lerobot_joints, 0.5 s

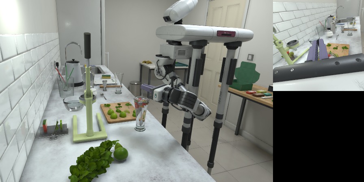R joints -115 58 60 98 29 92 59, 499 314 1140, 51 -86 4, -86 -51 2, 6. Torso joints 666. Base. Camera 803 1094 1376, -31 -90 -30, -95 31 4
{"j1.pos": -114.7, "j2.pos": 58.2, "j3.pos": 60.2, "j4.pos": 97.7, "j5.pos": 28.6, "j6.pos": 92.2, "j7.pos": 59.2, "grip.pos": 5, "t1.pos": 666.4, "forward.pos": 0.0, "left.pos": 0.0, "turn_left.pos": 0.0}

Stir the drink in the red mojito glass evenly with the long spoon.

{"j1.pos": -116.0, "j2.pos": 56.7, "j3.pos": 59.5, "j4.pos": 99.6, "j5.pos": 28.6, "j6.pos": 92.8, "j7.pos": 60.4, "grip.pos": 0, "t1.pos": 666.4, "forward.pos": 0.0, "left.pos": -0.1, "turn_left.pos": 0.0}
